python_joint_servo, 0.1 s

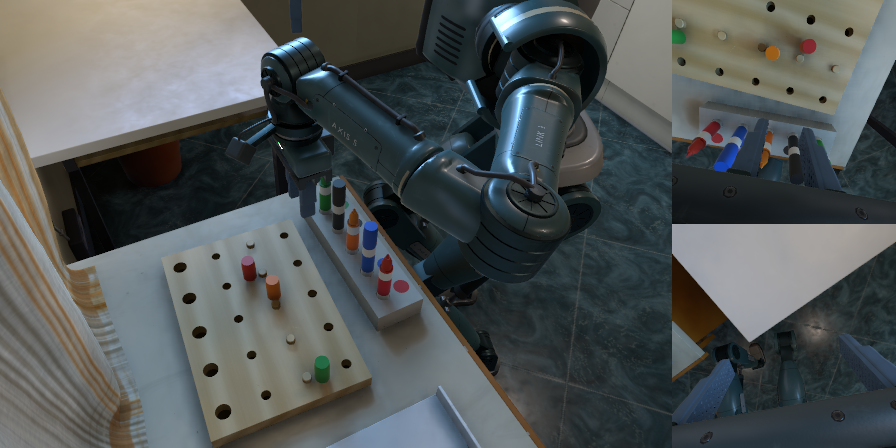R joints 108 51 -90 119 -73 97 -111, 372 -187 222, 0 0 -100, 0 -100 0, 110. L joints 98 69 -87 120 98 -98 72, 378 293 177, -1 0 -100, 36 -93 0, 33. Torso joints 247. Base. Camera 375 849 727, -6 -67 -74, -100 7 1
right.servo_j([1.891, 0.893, -1.567, 2.083, -1.270, 1.691, -1.933])
right.gripper.move(0.110)
left.servo_j([1.716, 1.212, -1.519, 2.090, 1.715, -1.707, 1.261])
left.gripper.move(0.033)
torso.move(0.247)
base.move(0.000, 0.000, 0.000)

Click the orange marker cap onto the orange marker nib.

left.servo_j([1.651, 1.224, -1.546, 1.968, 1.635, -1.655, 1.117])
